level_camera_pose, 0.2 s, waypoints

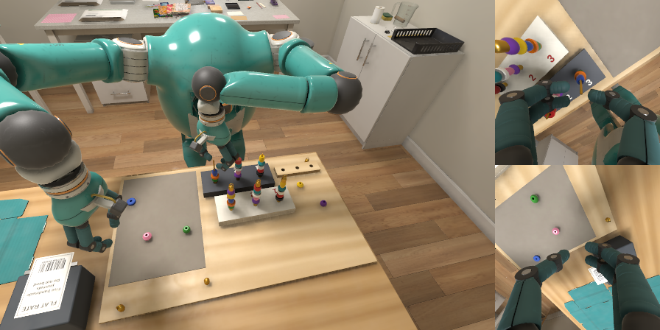R -250 449 226, 0 100 0, -23 0 -97, 22, tips 0 -21 146, 12 19 147, -12 19 147. L -63 503 464, 1 100 -1, -86 2 51, 24, tips 0 23 131, 12 -18 131, -12 -17 131. Base. Camera 622, 4 74 67, 100 -5 0
R437612307500600500477500403022t500500500i500500500m500500500 L484626366501600499414502551024t500500500i500500500m500500500 B500500500

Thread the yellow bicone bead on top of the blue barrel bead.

R438612307 L491621366501600499413501550036t500504499i500493499m500492500
